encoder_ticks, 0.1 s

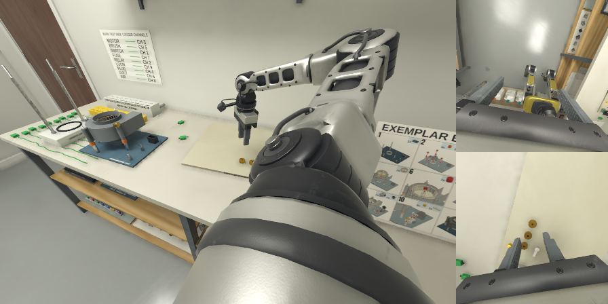R joints 46 114 -66 97 -75 71 -57, 238 -596 139, 0 0 -100, 66 -75 0, 44. L joints 156 41 -110 105 -38 103 -119, 300 164 442, 0 0 -100, 0 -100 0, 110. Torso joints 405. Base. Head -66 38. Camera 75 -79 491, 32 -72 -61, -91 -41 0
2567,3347,1292,3150,1200,2853,1394,44,3817,2511,792,3242,1620,3215,697,110,405,0,0,2048,1296,2480

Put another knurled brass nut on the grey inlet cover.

2547,3309,1232,3137,1182,2770,1400,44,3817,2511,792,3242,1620,3215,697,110,405,0,0,2048,1297,2479
